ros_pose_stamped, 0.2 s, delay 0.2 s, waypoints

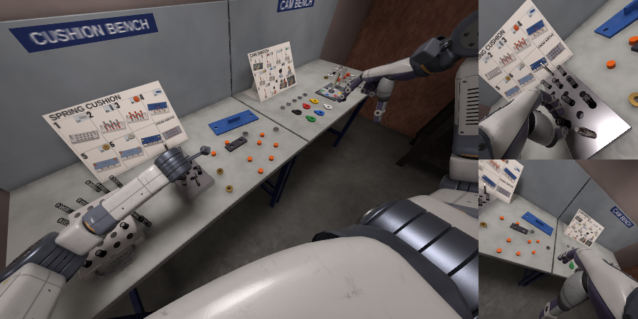R 352 -516 337, 0 0 -100, 100 0 0, 96, tips 15 -12 123, 23 106 124, 6 106 125, -10 41 66, -21 39 60. L 531 26 69, 0 0 -100, -97 -25 0, 22, tips 15 -27 124, 25 -65 125, 6 -64 125, -10 -42 58, -22 -41 52. Base. Camera 121 -32 588, 59 -27 -76, -41 -91 0
right_pose: {position: {x: 0.3525, y: -0.5158, z: 0.3373}, orientation: {x: -0.707, y: -0.707, z: 0.000, w: 0.000}}
right_gripper: {position: 0.0960}
right_thumb: {thumb_x: 0.0151, thumb_y: -0.0123, thumb_z: 0.1230}
right_index: {index_x: 0.0232, index_y: 0.1055, index_z: 0.1243}
right_middle: {middle_x: 0.0059, middle_y: 0.1063, middle_z: 0.1253}
right_ring: {ring_x: -0.0104, ring_y: 0.0406, ring_z: 0.0665}
right_little: {little_x: -0.0211, little_y: 0.0385, little_z: 0.0599}
left_pose: {position: {x: 0.5306, y: 0.0260, z: 0.0686}, orientation: {x: 0.790, y: -0.614, z: -0.001, w: 0.001}}
left_gripper: {position: 0.0222}
left_thumb: {thumb_x: 0.0147, thumb_y: -0.0275, thumb_z: 0.1245}
left_index: {index_x: 0.0246, index_y: -0.0653, index_z: 0.1254}
left_middle: {middle_x: 0.0062, middle_y: -0.0640, middle_z: 0.1249}
left_ring: {ring_x: -0.0102, ring_y: -0.0416, ring_z: 0.0577}
left_little: {little_x: -0.0218, little_y: -0.0410, little_z: 0.0519}
base: {forward: 0.0000, left: 0.0000, turn_left: 0.000}

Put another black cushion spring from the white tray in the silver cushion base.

right_pose: {position: {x: 0.3526, y: -0.5160, z: 0.3370}, orientation: {x: -0.707, y: -0.707, z: 0.000, w: 0.000}}
right_thumb: {thumb_x: 0.0149, thumb_y: -0.0120, thumb_z: 0.1231}
right_index: {index_x: 0.0231, index_y: 0.1057, index_z: 0.1242}
right_middle: {middle_x: 0.0060, middle_y: 0.1063, middle_z: 0.1253}
right_ring: {ring_x: -0.0104, ring_y: 0.0400, ring_z: 0.0661}
right_little: {little_x: -0.0207, little_y: 0.0385, little_z: 0.0597}
left_pose: {position: {x: 0.5263, y: 0.0339, z: 0.0832}, orientation: {x: 0.790, y: -0.613, z: -0.001, w: 0.008}}
left_gripper: {position: 0.0251}
left_thumb: {thumb_x: 0.0147, thumb_y: -0.0263, thumb_z: 0.1244}
left_index: {index_x: 0.0236, index_y: -0.0671, index_z: 0.1250}
left_middle: {middle_x: 0.0062, middle_y: -0.0668, middle_z: 0.1249}
left_ring: {ring_x: -0.0102, ring_y: -0.0403, ring_z: 0.0637}
left_little: {little_x: -0.0214, little_y: -0.0397, little_z: 0.0569}
base: {forward: -0.0003, left: 0.0005, turn_left: 0.000}
